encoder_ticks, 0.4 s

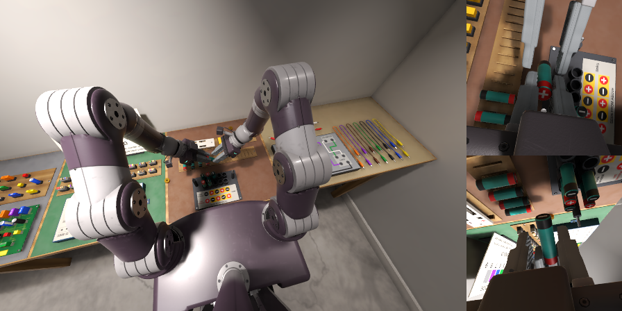R joints -2 24 18 118 73 47 26, 382 -18 140, -1 70 -71, -100 -1 -1, 30. L joints -2 23 16 121 72 46 -151, 379 23 150, 1 -69 -72, -100 -2 1, 17. Torso joints 731. Base. Camera 10 -14 742, 51 -11 -85, -22 -98 0
2020,2326,2252,3393,2881,2586,2347,30,2023,2307,2229,3421,2869,2577,334,17,731,0,0,2048

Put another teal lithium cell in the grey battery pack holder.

2077,2279,2252,3394,2751,2572,2168,30,1853,2245,2150,3514,2644,2366,686,13,731,0,0,2048
